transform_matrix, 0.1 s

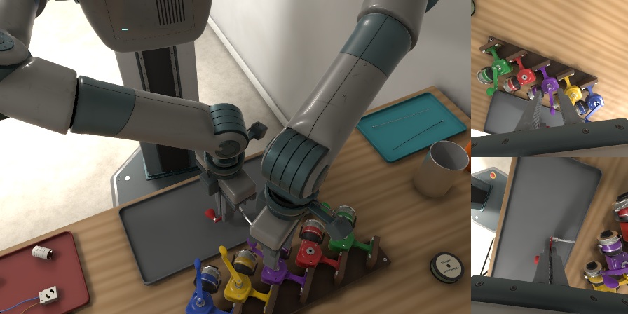R 550 62 49, 0 0 -100, 94 35 0, 3. L 693 121 130, 0 0 -100, 64 -77 0, 36. Camera 985 -37 825, -58 16 -80, 26 97 0
right matrix: -0.354 0.935 0.002 0.550 0.935 0.354 0.001 0.062 0.000 0.002 -1.000 0.049; gripper: 0.003
left matrix: 0.766 0.643 -0.003 0.693 0.643 -0.766 -0.004 0.121 -0.005 0.001 -1.000 0.130; gripper: 0.036

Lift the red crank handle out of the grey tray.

right matrix: -0.350 0.937 0.001 0.550 0.937 0.350 0.001 0.062 0.000 0.001 -1.000 0.050; gripper: 0.000
left matrix: 0.766 0.643 -0.002 0.693 0.643 -0.766 -0.003 0.121 -0.004 0.001 -1.000 0.130
